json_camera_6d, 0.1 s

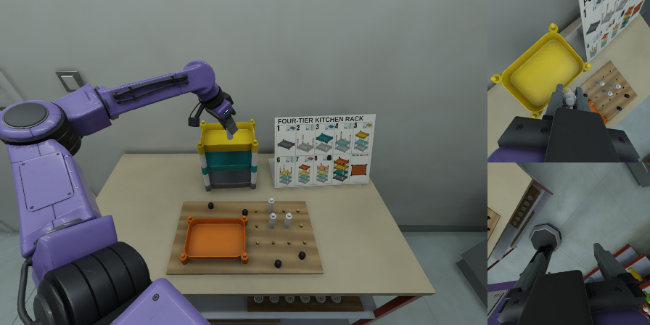R 556 260 104, 0 72 69, 79 42 -44, 94. L -45 -116 716, 32 47 82, 65 52 -56, 24. Base. Head 38 44. Camera 734, 0 -72 -69
{"right": {"position": [0.556, 0.260, 0.104], "rotation": [0.610, -0.547, 0.574, 0.792, 0.421, -0.441], "gripper": 0.094}, "left": {"position": [-0.045, -0.116, 0.716], "rotation": [0.691, -0.710, 0.137, 0.647, 0.521, -0.557], "gripper": 0.024}, "base": [0.000, 0.000, 0.000], "head": [0.656, 0.761]}

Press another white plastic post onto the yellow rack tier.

{"right": {"position": [0.556, 0.260, 0.104], "rotation": [0.610, -0.547, 0.574, 0.793, 0.421, -0.441], "gripper": 0.094}, "left": {"position": [-0.086, -0.173, 0.730], "rotation": [0.690, -0.710, 0.137, 0.649, 0.524, -0.552], "gripper": 0.000}, "base": [0.000, 0.000, 0.000], "head": [0.654, 0.761]}
